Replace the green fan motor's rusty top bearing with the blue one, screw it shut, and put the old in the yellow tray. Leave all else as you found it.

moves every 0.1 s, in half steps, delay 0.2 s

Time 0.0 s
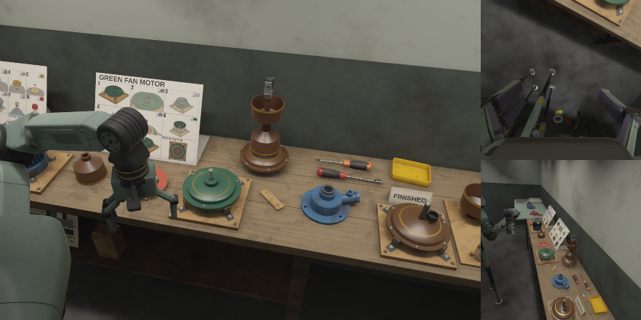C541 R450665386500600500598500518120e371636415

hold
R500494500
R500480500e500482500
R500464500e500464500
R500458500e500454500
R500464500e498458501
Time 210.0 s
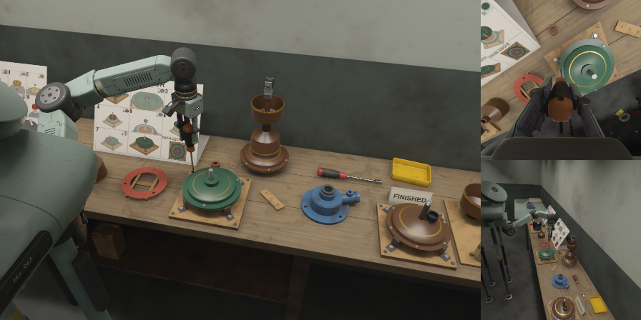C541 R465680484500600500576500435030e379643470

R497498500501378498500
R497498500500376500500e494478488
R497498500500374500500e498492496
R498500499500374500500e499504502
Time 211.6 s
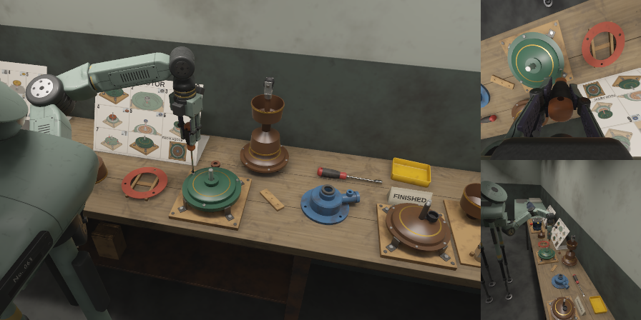C541 R465679483500600500408500540030e377634466

R502500501502374501500e504500501
R502502501500376500500e503498500
R502506501500382500500e500498500
R502510501500402500500
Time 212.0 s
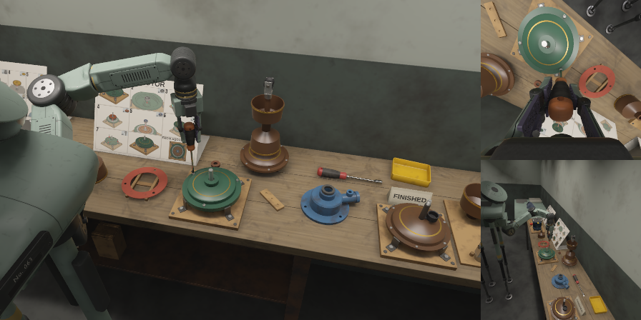C541 R465679484500600500411500454030e378635466

R502510501500482500500
R498504499500564500500
R498504499500608500500
R498504499498618499500
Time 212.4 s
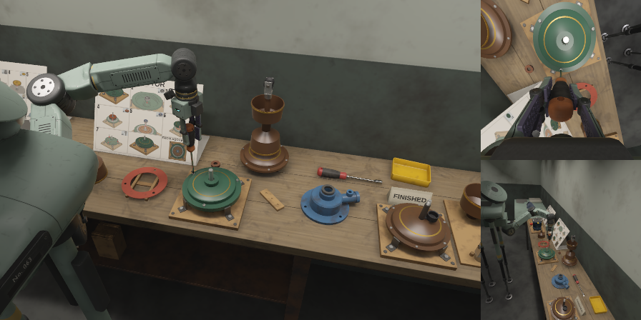C541 R465680484500600500436500423030e378634466

R498504499498620499500
R498504499500620500500
R498504499499622502500e502526510
R497504500497620500500e499506502
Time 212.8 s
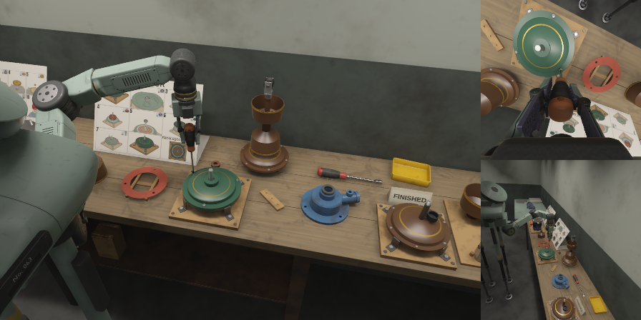C541 R465680483500600501400500494030e378641469

R496504502497620500500
R496504502497620500500e496500499
R497504503499620502500
R499504502499620502500e498500499
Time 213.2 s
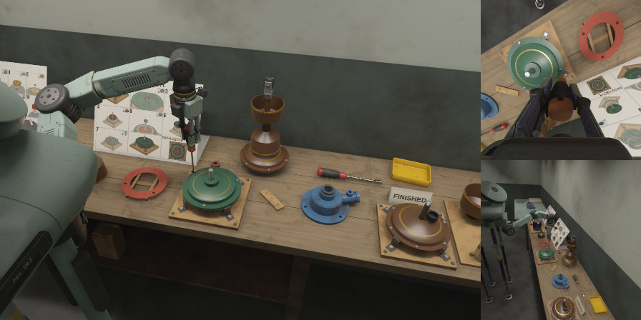C541 R464680483500600500429500570030e379644470

R499504502500620500500e500500500
R497504503500618500500e499504502
R499504504500620500500e500500500
R502504504499620502500e503498500
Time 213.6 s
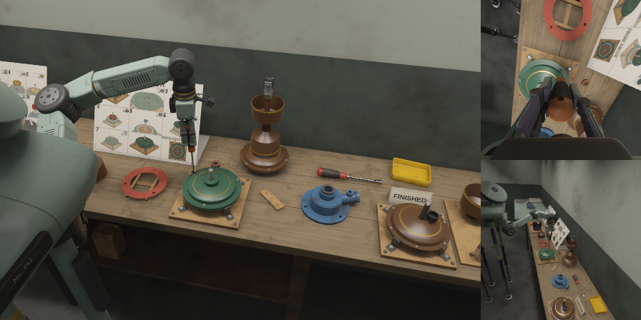C541 R464680484500600500505500600030e378644470

R500504503500620500500e500492497
R500504503500620500500
R500504503500618500500e498498499
R503504503502620501500
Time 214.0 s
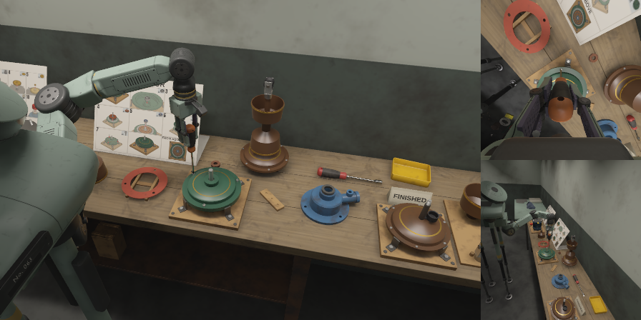C541 R464680484500600500577500563030e378643470

R503504503502618501500e503496500
R504504501500618500500e503498500
R502504501500618500500e502502501
R501504498500612500500e498498499
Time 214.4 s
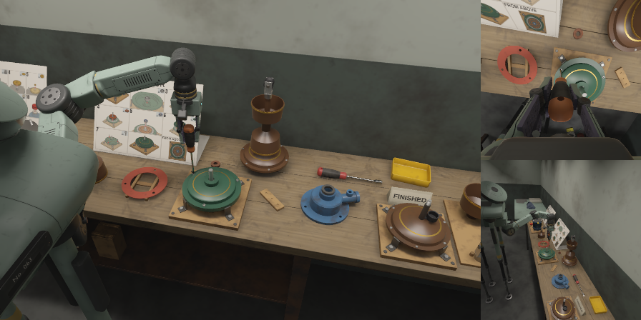C541 R465680485500600500599500485030e379644470

R501504498500574500500
R500504500500532500500
hold
hold
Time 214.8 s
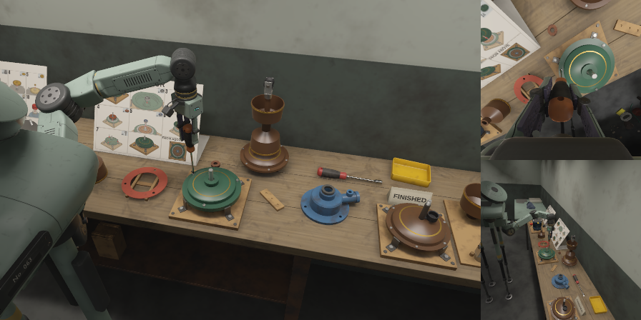C541 R465680484500600500571500430030e379643470

R500498500500482500500
R500492500500458500500
R499492502500422500500e494464485
R497494500502394501500
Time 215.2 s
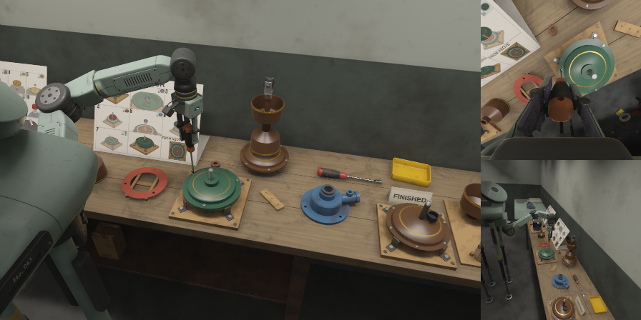C541 R465680485500600500576500435030e379643470

R497496500502380501500
R498498499500374500500e498482490
R498500499501372498500e494494495
R497500497501374498500e494504501
